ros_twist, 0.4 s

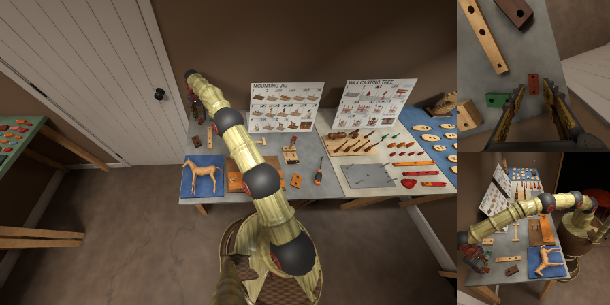R 784 382 49, 1 1 -100, 26 97 1, 42. Base. Head 0 58. Camera 49 196 801, 52 0 -86, 0 -100 0

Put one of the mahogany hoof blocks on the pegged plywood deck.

twist: {linear: {x: 0.002, y: 0.000, z: -0.055}, angular: {x: 0.00, y: 0.00, z: 0.00}}
gripper: {position: 0.042}
cmd_vel: {linear: {x: 0.000, y: 0.000}, angular: {z: 0.000}}
head: {pan: 0.00, tilt: 0.00}
